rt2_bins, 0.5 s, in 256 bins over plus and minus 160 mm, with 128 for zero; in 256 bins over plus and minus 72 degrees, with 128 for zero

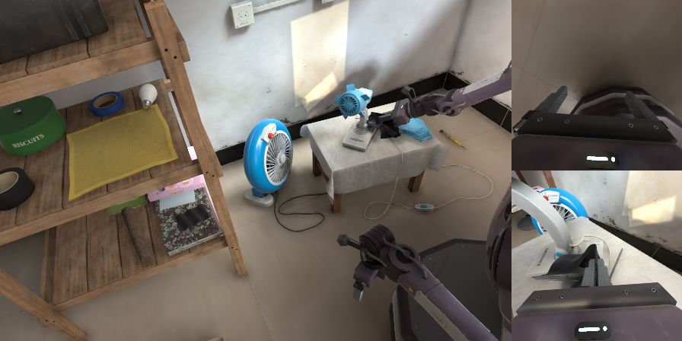R 619 -494 354, 84 22 -50, 26 -97 0, 4. L 322 134 309, 0 0 -100, 0 -100 0, 110. Base. Camera 171 619 1285, 52 -47 -71, -75 -65 -13

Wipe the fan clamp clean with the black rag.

0 153 146 129 128 128 128 253 128 128 128 128 128 128 0 128 128 128
